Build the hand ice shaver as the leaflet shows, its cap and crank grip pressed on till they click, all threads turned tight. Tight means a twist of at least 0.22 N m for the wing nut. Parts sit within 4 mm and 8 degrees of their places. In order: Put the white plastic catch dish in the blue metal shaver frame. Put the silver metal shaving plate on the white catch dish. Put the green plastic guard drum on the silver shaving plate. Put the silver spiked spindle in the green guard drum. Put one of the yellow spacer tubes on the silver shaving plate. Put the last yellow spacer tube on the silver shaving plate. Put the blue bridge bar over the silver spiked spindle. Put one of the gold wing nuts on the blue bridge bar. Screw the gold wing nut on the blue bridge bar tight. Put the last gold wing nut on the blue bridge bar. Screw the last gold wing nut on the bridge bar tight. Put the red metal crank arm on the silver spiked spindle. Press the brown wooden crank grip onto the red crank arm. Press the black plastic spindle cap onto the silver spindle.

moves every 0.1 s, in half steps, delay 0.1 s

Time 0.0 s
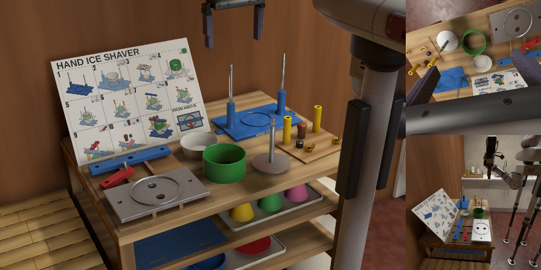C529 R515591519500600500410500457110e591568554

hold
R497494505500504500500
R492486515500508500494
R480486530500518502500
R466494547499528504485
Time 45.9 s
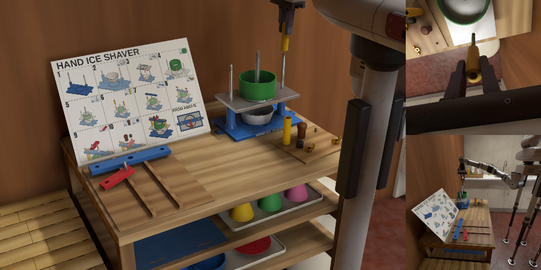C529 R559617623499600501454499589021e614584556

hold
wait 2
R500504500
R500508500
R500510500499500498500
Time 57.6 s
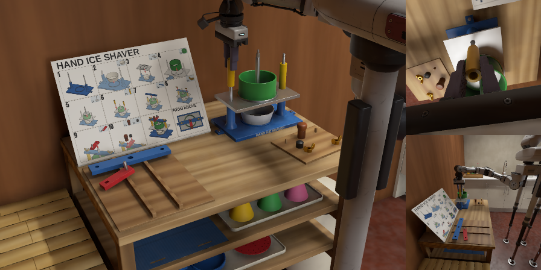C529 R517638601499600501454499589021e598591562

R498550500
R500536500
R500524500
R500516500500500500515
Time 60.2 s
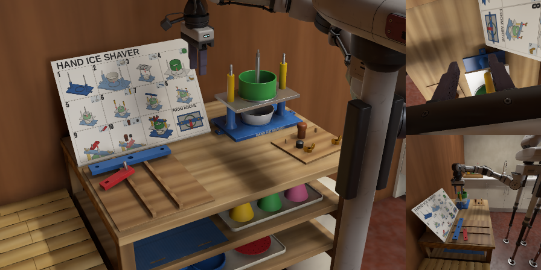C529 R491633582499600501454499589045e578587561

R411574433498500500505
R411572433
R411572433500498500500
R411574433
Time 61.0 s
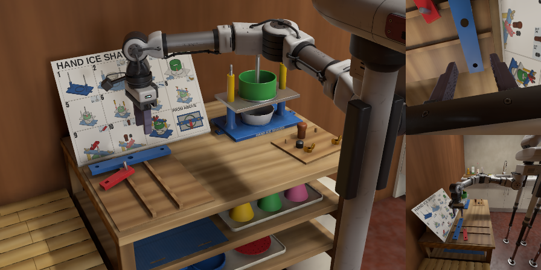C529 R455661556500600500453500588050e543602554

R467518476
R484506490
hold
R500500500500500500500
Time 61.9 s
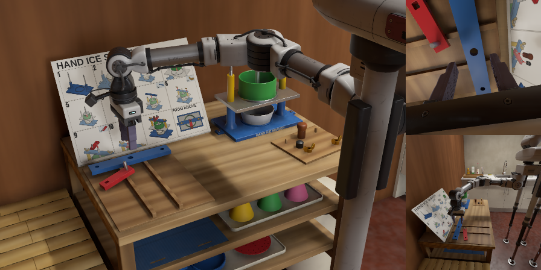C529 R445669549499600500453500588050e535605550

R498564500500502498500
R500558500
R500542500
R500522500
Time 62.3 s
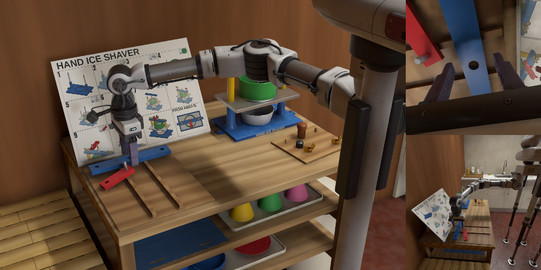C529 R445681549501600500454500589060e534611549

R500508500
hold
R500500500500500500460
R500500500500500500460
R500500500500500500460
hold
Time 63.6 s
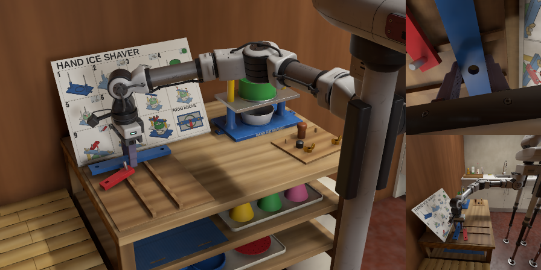C529 R445683549500600500454500589036e534613549

R504468501
R515434508
R533406516
R557394530
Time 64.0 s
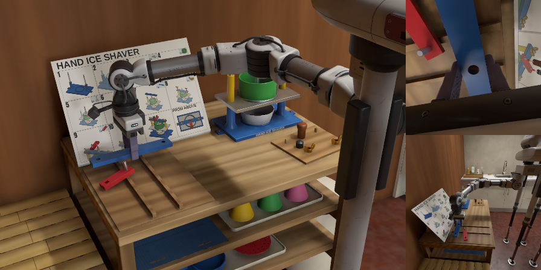C529 R447675550501600500454500589036e536610550

R577398539
R592406547
R597410548500500500500e599460534
R599414551e598466528
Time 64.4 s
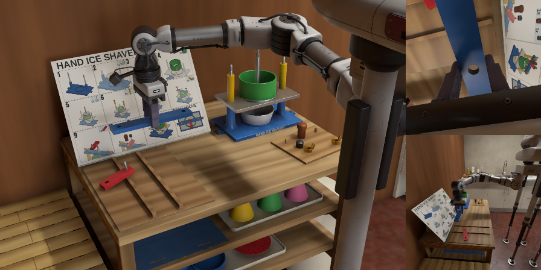C529 R464656558500600500454500589036e551598557

R601420551e598464519
R604424554500500500500e602460512
R606426556
R607428561
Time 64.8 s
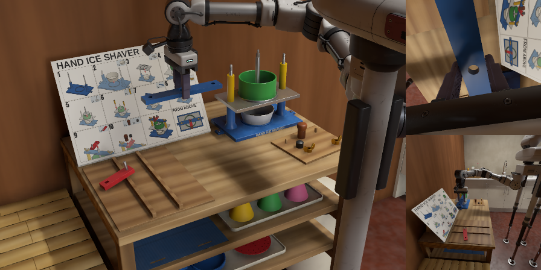C529 R482642567500600501454499589036e572591562

R607434561
R608436565
R608440565
R607446569
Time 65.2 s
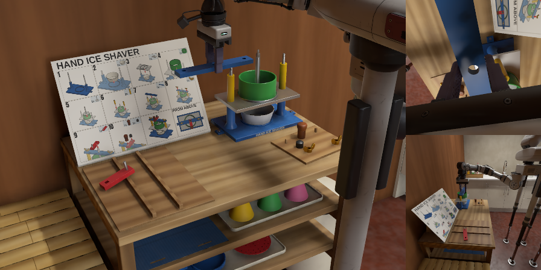C529 R505629579500600501453499588036e592585561

R606452573
R604462581500502500500
R597474585
R576498584
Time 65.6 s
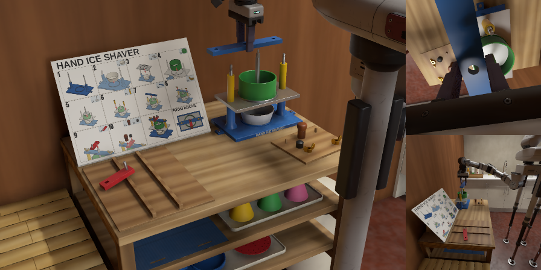C529 R529619597500600501454499589036e606583558

R549520578500500500500
R520528554
R501524531
R493512513
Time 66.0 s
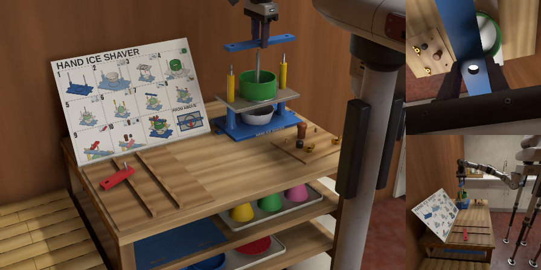C529 R539623611500600500454500589036e609586558

hold
hold
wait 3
R500498500
R500502500
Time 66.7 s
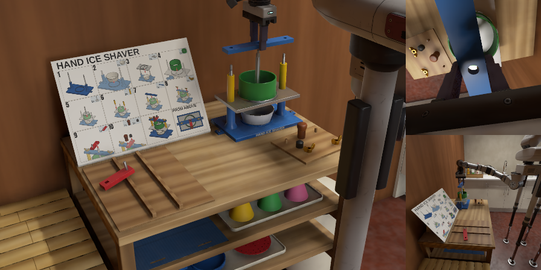C529 R538624612500600501454499589036e608587559

R500506498
R500508498
R500506500
R500506500
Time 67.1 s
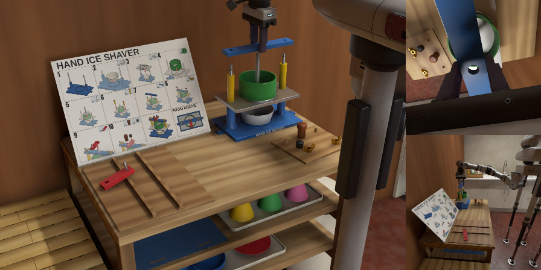C529 R538626612500600501454499589036e608588559

R500506498
R500508498
R500506500
R500506500
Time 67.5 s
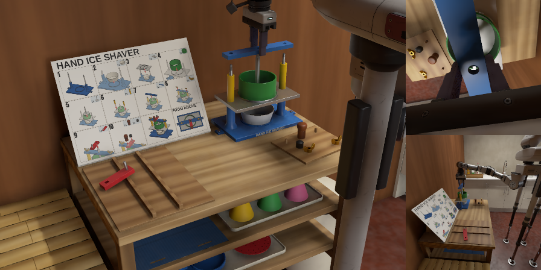C529 R538629612500600501454499589036e609589559

R500506498
R500508498
R500508500
R500506500
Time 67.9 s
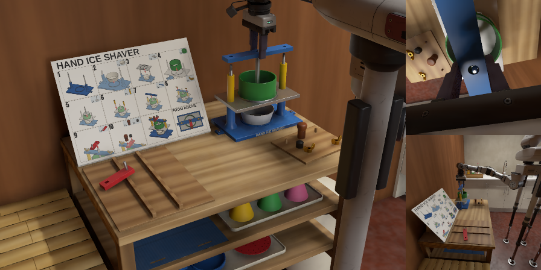C529 R538631612500600501454499589036e609590560

R500506500
R500506500
R500508500
R500506498
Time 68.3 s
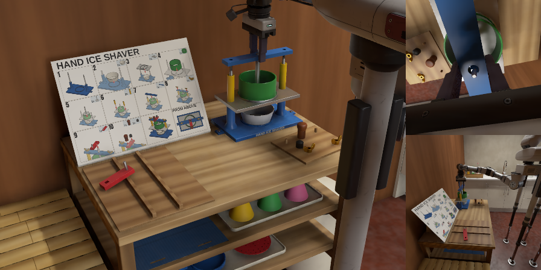C529 R538634612500600501454499589036e610592560

R502506499
R500504498
hold
hold
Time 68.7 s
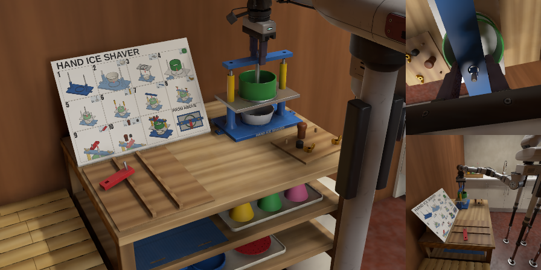C529 R538636612500600501454499589036e610593560

R500496500
hold
hold
R500504498
R500512498
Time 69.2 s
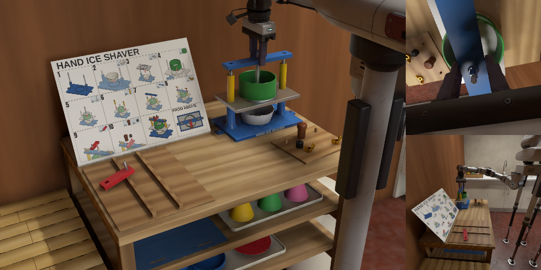C529 R538636612500600501454499589036e610593560

R500518500
R500518500
R500514500
R500514500500500500516
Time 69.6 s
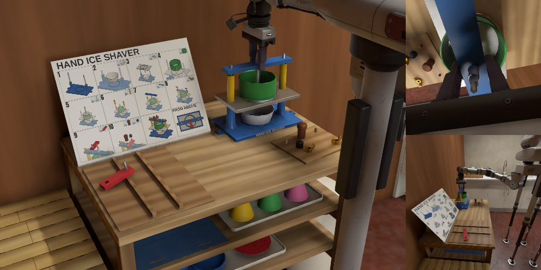C529 R538640612500600501454499589036e611595560

hold
hold
hold
hold
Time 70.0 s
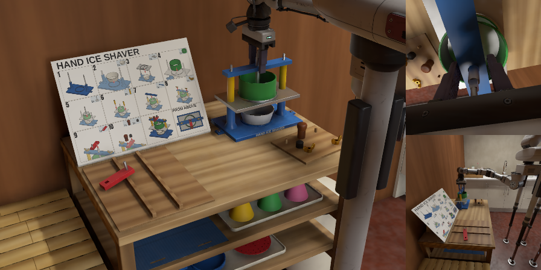C529 R538642612500600501454499589041e611596561

hold
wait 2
R502486500
R502466500
R500432498
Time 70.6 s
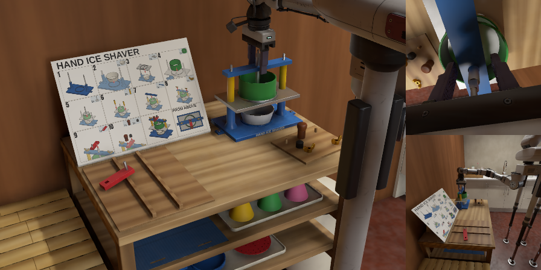C529 R538641612500600500454499589052e611595560

R500408498
R500402498
R503412497
R515430479
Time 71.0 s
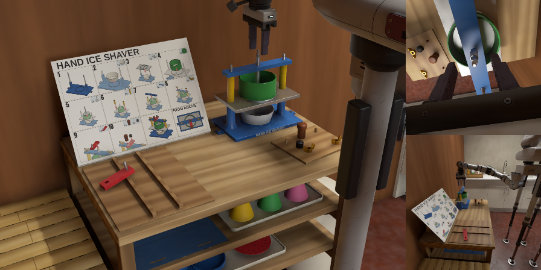C529 R538625612499600501454499589052e608587559

R533452457500498500492
R558488438500496500500
R577522428500494500500
R585558430500494500500
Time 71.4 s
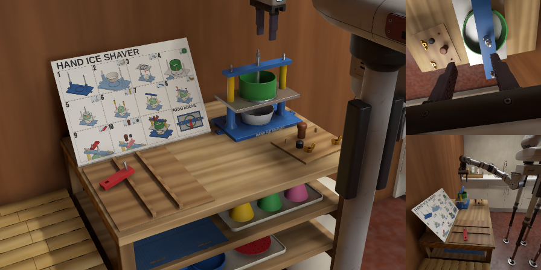C529 R544615604500600501452499588052e616582555

R585582436498492500496
R583598446498492500500e598548452
R580604451498492500496e590532443
R577608455498490500500e582534442
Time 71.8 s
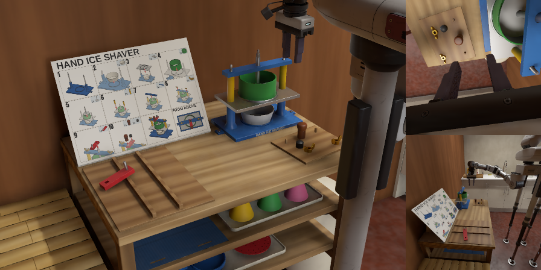C529 R562630590500600501448499585040e638590545

R576608457498490500494
R576610459498492500500
R573608462500492500500
R569600463500494500500
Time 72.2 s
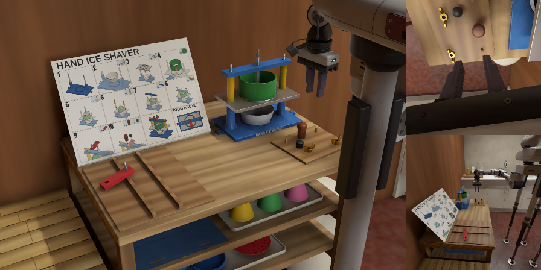C529 R578653581500600500442500582030e654599533

R562584465500496500500
R547558474
R531532483500498500500
R514514491
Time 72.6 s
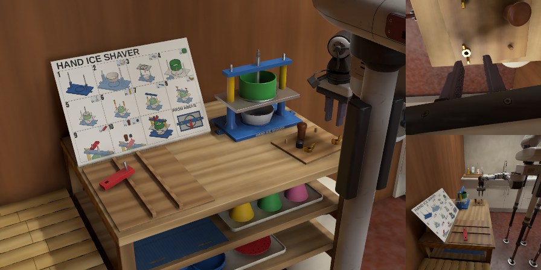C529 R591671574500600501440499580030e664608521

R505504497
hold
hold
R500512498
R500526498499498498500
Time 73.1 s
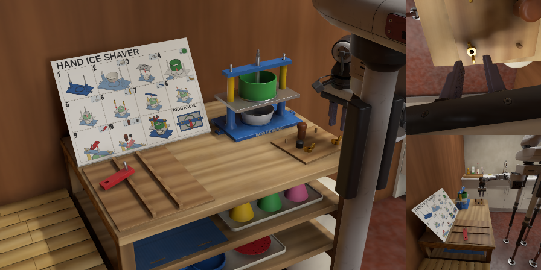C529 R593673573500600500439500579030e665609519

R499542496
R499550498
R500546498
R500534500
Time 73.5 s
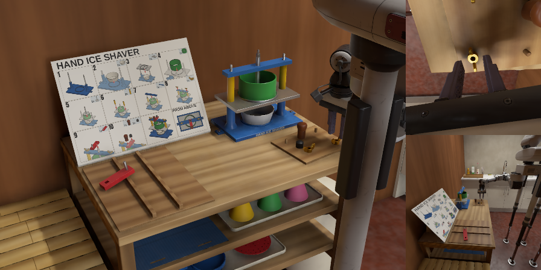C529 R593680572501600500438501579030e665613520

R500518498
hold
hold
R500500500500500500470
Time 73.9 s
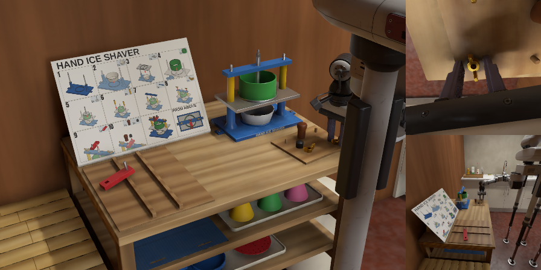C529 R593685572501600500438501579030e665615520

hold
hold
hold
hold
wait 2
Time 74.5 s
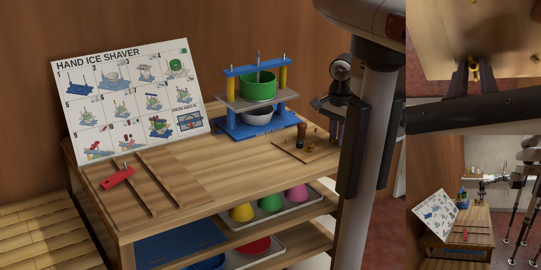C529 R593685572501600500438501579017e665615520

hold
R500484500
R497466503
R488440518
R475420535
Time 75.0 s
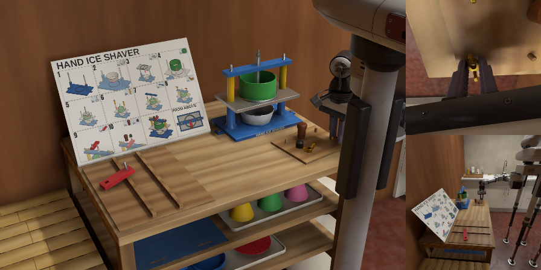C529 R593682572501600500438501579017e665613520

R463404553e468460548
R454396563
R450396570
R447400576
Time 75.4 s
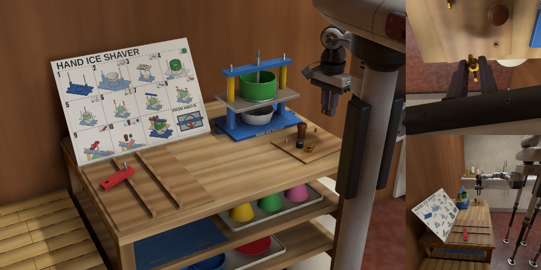C529 R586663582501600500438501579017e658604530

R444404579
R441410583
R440418588500500500500
R439428592
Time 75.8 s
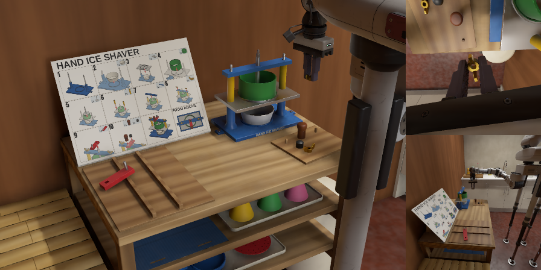C529 R574642599501600500438501579017e643594543

R441448593
R449470584
R464490565
R480504542
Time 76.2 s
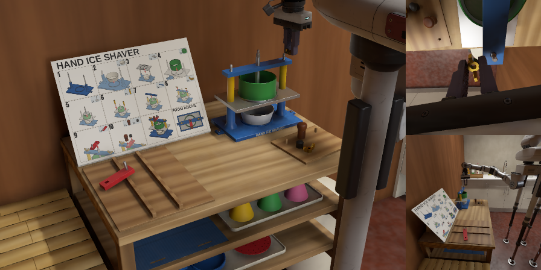C529 R562630618500600499438501579017e623589555

R491506520
hold
R502502500
hold
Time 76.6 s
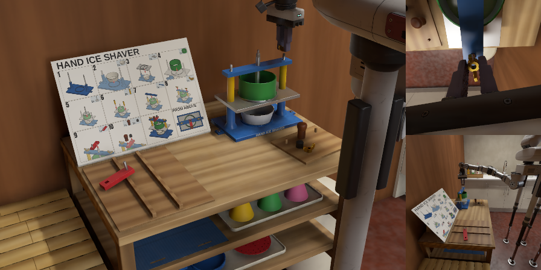C529 R558630623501600500438500579017e616589557

hold
hold
R500502500
R502504500
R502508500500500502500
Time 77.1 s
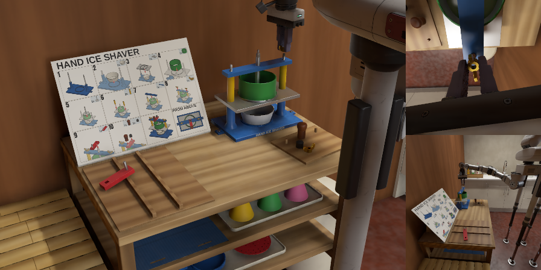C529 R559630623501600500438500579017e617590557

R502510500
R500512500
R500512500
R500510500
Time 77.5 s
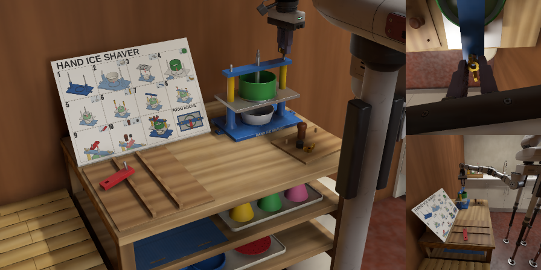C529 R559632623500600500438500579017e618591557

R500510500
R500510500
R500512500
R500510500
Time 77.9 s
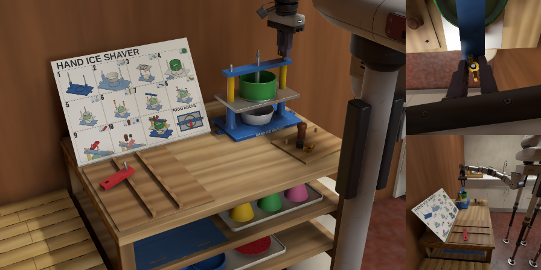C529 R559635623500600500438500579017e618592557

R500510500
R500506500
hold
R500500500
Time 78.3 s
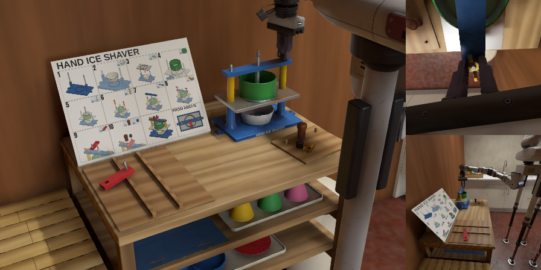C529 R559636623500600500438500579017e618592557

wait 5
R500500500500500500535
hold
hold
hold
hold
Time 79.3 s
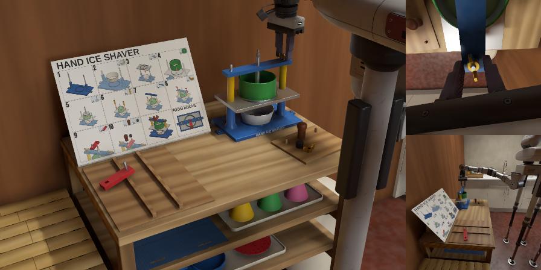C529 R559636623500600500438500579037e618592557

hold
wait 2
R508500502
R520502503
R537502499
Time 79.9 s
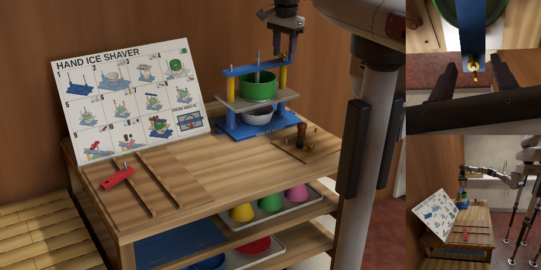C529 R559636623500600500438500579052e619592557

R556500491
R552500473
R525500448
R488500439
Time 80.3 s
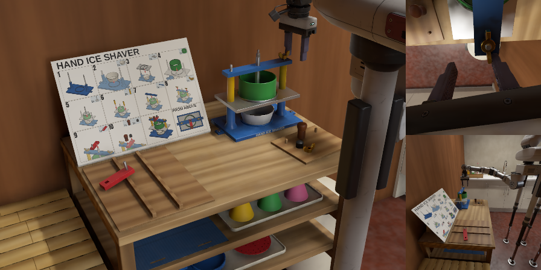C529 R569636621500600500438500579052e627593554

R452498451
R436500483
R440500520
R472502549
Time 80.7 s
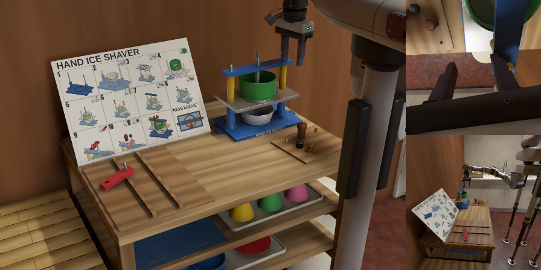C529 R562636612500600500438500579051e628592553

R510502562
R546502550
R567502520
R558500481
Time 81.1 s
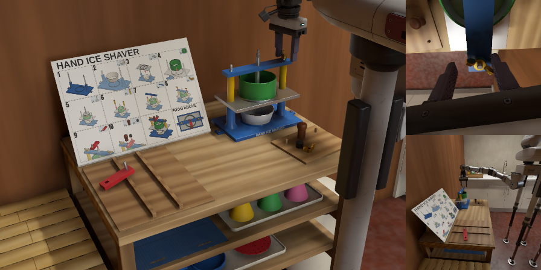C529 R562636622500600500438500579052e621592556

R529498449
R490498440
R452500449
R437500481
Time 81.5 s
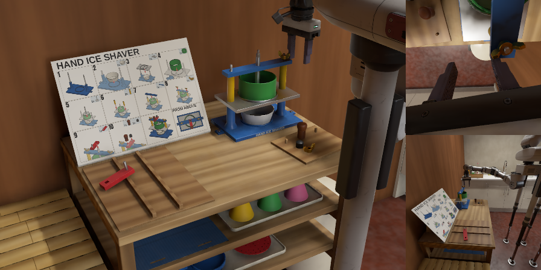C529 R569637615500600500439500579052e631592551

R440500518
R470502548
R506502561
R544502550
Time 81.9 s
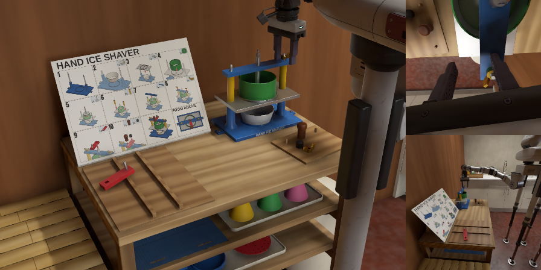C529 R558637617500600500438500579051e622592555

R567502520
R560502483
R530500452
R492498440
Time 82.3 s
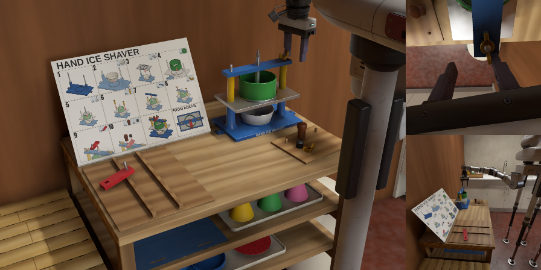C529 R567637622500600500438500579052e626593554

R455498448
R437500479
R439500516
R468502548
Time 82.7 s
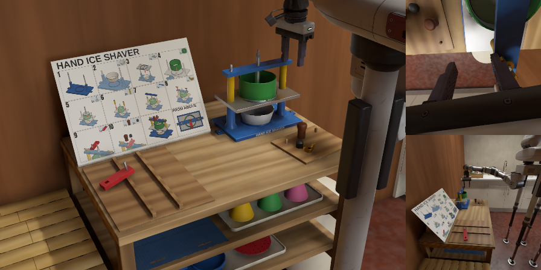C529 R562637612500600500439500579051e628592552

R506502561
R542502549
R565502522
R559500485
